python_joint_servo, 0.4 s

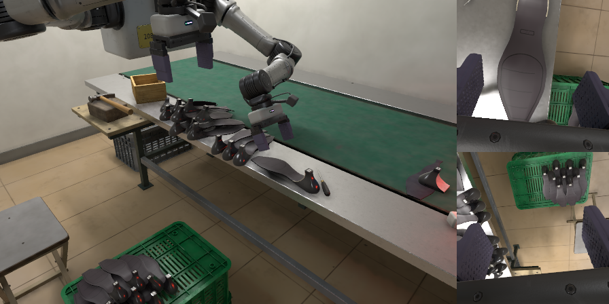R joints 97 48 -83 95 96 -98 -134, 557 -270 1133, 4 4 -100, 3 -100 -4, 94. L joints 58 20 -78 96 -150 80 70, 568 29 861, 53 -4 -85, -7 -100 0, 94. Torso joints 341. Base. Camera 1082 -658 1311, -63 60 -50, 70 72 -1
right.servo_j([1.698, 0.835, -1.455, 1.650, 1.673, -1.711, -2.342])
right.gripper.move(0.094)
left.servo_j([1.005, 0.357, -1.367, 1.675, -2.620, 1.402, 1.215])
left.gripper.move(0.094)
torso.move(0.341)
base.move(0.000, 0.000, 0.000)

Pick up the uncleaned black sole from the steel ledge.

left.servo_j([0.994, 0.356, -1.371, 1.665, -2.630, 1.390, 1.217])
